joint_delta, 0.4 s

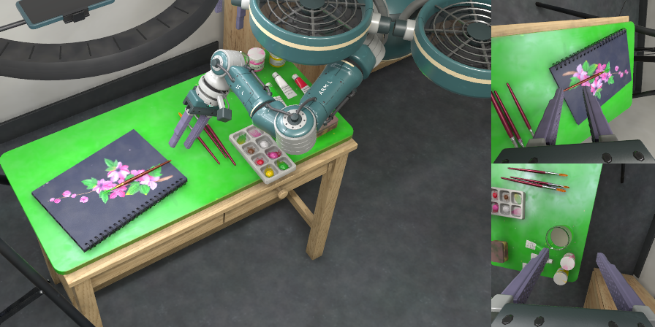R joints 91 15 -75 85 -87 98 22, 350 -8 779, -1 15 -99, 76 -64 -10, 80. L joints 52 69 -57 119 47 -92 -7, 371 355 693, 37 34 -86, 67 54 51, 32. Torso joints 315. Camera 53 1332 1917, 10 -61 -78, -97 -22 5

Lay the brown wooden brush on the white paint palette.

L537432382382340565066500
